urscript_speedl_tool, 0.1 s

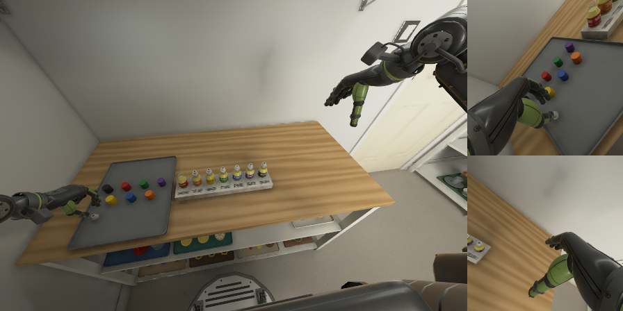R 319 238 420, 0 100 0, -15 0 99, 96, tips 15 -12 123, 21 106 124, 4 106 125, -13 107 122, -28 104 102. L -492 508 247, -1 100 0, -19 0 -98, 23, tips 15 -28 125, 24 -66 125, 6 -65 125, -9 -41 66, -21 -39 59. Base. Camera 1359, 0 71 70, 100 0 0

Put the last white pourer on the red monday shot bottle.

speedl(in_tool([0.000, 0.000, 0.000, 0.00, 0.00, 0.00]), a=5) # right
rq_move(0) # right
set_thumb([0.000, 0.000, 0.000]) # right
set_index([0.000, 0.000, 0.000]) # right
set_middle([0.000, 0.000, 0.000]) # right
set_ring([0.000, 0.000, 0.000]) # right
set_little([0.000, 0.000, 0.000]) # right
speedl(in_tool([-0.029, 0.017, 0.011, 0.00, 0.00, 0.00]), a=5) # left
rq_move(195) # left
set_thumb([0.000, 0.000, 0.000]) # left
set_index([0.000, 0.000, 0.000]) # left
set_middle([0.000, 0.000, 0.000]) # left
set_ring([0.000, 0.000, 0.000]) # left
set_little([0.000, 0.000, 0.000]) # left
set_base([0.000, 0.000, 0.00])
